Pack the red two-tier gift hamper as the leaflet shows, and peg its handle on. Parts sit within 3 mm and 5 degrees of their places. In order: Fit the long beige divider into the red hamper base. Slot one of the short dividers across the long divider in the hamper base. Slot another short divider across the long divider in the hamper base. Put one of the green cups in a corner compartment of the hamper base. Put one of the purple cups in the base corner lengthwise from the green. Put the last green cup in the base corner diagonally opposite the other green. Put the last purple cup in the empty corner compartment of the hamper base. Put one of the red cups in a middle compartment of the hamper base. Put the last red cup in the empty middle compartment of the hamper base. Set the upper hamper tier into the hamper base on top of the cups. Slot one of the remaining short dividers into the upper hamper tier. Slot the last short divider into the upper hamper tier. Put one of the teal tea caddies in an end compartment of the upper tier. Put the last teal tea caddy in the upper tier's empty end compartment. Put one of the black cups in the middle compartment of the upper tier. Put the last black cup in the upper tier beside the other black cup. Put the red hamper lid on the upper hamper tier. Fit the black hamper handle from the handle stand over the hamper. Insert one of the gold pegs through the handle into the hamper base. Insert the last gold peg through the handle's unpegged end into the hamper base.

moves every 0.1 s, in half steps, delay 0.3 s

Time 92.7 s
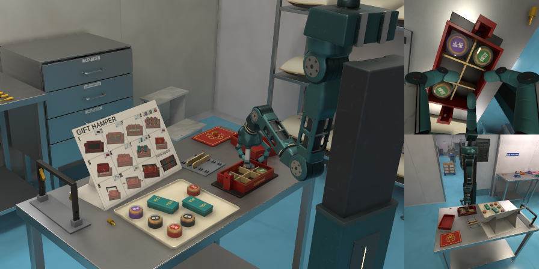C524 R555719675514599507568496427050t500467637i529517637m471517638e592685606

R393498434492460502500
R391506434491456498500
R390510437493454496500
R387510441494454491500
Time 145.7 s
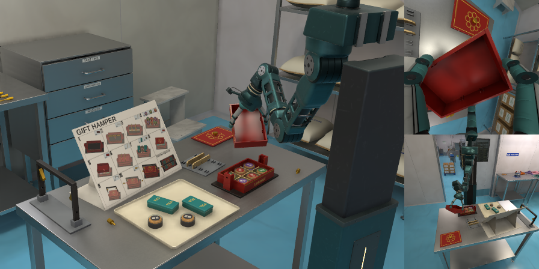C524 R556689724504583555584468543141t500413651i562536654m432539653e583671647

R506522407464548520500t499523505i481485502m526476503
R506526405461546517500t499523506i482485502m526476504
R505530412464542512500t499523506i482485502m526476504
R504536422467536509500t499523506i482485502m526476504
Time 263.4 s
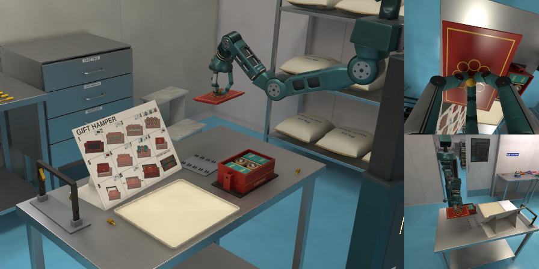C524 R527672746500600500548500412015t500484652i512507651m485509652e581652699

R537544401503502503500t499521488i476488484m526482481
R540544402503502503500t499521488i476488484m526482481
R540544402503502503500t499521488i476488484m526482481
R541544400t499521488i476488484m526482481
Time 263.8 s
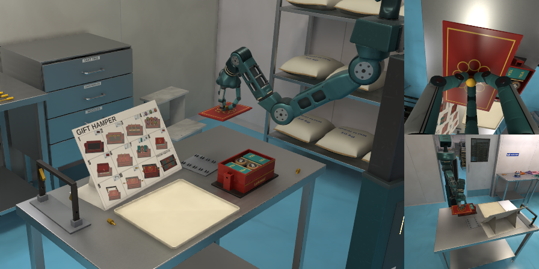C524 R534682724496600504546505412015t500484652i512507651m485509652e587671685

R542542404500500500500t499521488i476488484m526482481
R541542406502498501500t499521488i476488484m526482481
R537540413t499521488i476488484m526482481
R534536425500500500500t499521488i476488484m526482481
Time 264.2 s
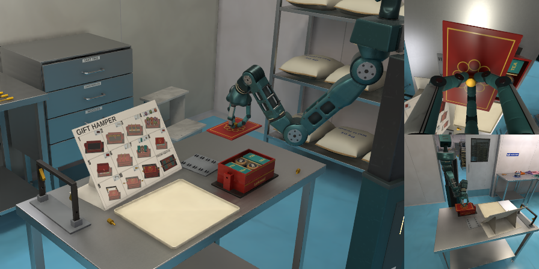C524 R543692703493600507545509411015t500484652i512507651m485509652e597685670

R528532441500500500500t499521488i476488484m526482481
R518528460t499521488i476488484m526482481
R510526477500500500500t499521489i476488484m526482481
R504522491t499521489i476488484m526482481
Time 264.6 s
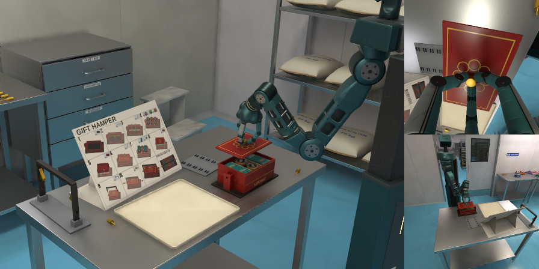C524 R551701683492599508545511412015t500484652i512507651m485509652e609693659

R501512498t499521488i476488484m526482480
R500504500t499521488i476488484m526482480
Rt499521488i476489484m526482480
Rt499521488i476489484m526482481
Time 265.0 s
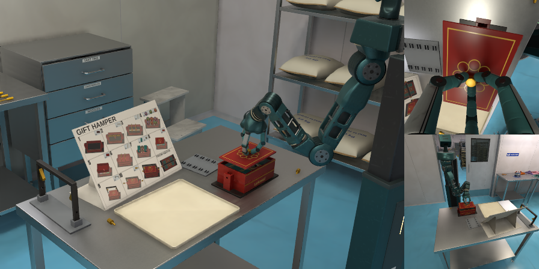C524 R554707677492599509545512412015t500484652i512507651m485509652e616695656

Rt499521488i476489484m526482481
Rt499521488i476489484m526482480
Rt499521488i476489484m526482480
Rt499521488i476489484m526482480
Rt499521488i476489484m526482480
R502500499498500501500t499521489i476489485m526482481
R500506500497500503500t499521489i476489485m526482481
R500512500t499521488i476489484m526482480
R502512499t499521488i476489484m526482480
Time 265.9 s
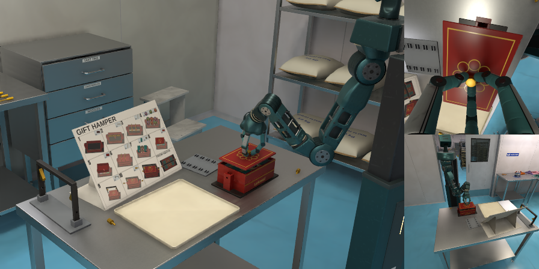C524 R554707677492599509546511412015t500484652i512507651m485509652e616696656

R502508499t499521488i476489484m526482480
R500508500t499521488i476489484m526482480
R500508500t499521488i476489484m526482480
R500506500t499521488i476489484m526482480
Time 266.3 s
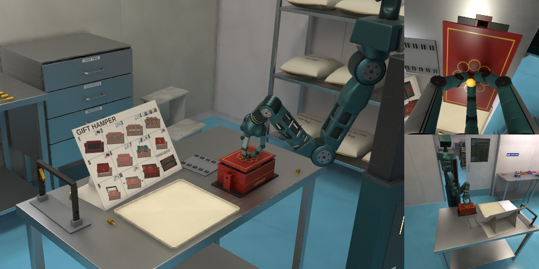C524 R554710677491599507545511412015t500484652i512507651m485509652e618696657

R500504500t499521488i476489484m526482480
Rt499521488i476489484m526482480
R502500499t499511495i487494493m514490492
Rt500500501i499500500m501500500
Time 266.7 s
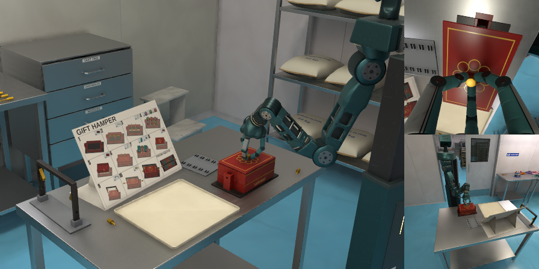C524 R553712677491599507545511412015t500484652i512507651m485509652e619697657

Rt500499500i501500500m499500500
Rt500499500i501501500m499501500
Rt500499499i502501500m499501500
Rt500498499m498501499
Rt500498499i502501499
Ri502501500
